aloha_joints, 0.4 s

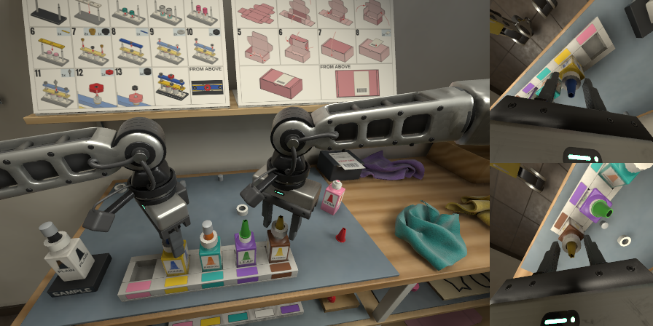R joints 110 36 -108 112 -78 79 -67, 396 -119 125, 0 0 -100, 66 75 0, 46. L joints 91 34 -88 110 -88 92 -158, 395 98 119, 0 0 -100, 81 59 0, 46. Torso joints 416. Base. Camera 129 -12 451, 84 -11 -53, -13 -99 0
[1.590, 0.595, -1.531, 1.925, -1.537, 1.612, -2.750, 0.42, 1.912, 0.626, -1.890, 1.948, -1.355, 1.371, -1.161, 0.42, 0.416, 0.000, 0.000, 0.000]

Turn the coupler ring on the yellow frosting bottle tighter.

[1.590, 0.596, -1.531, 1.926, -1.538, 1.612, -1.883, 0.42, 1.863, 0.641, -1.831, 1.953, -1.387, 1.410, -2.117, 0.42, 0.416, 0.000, 0.000, 0.000]
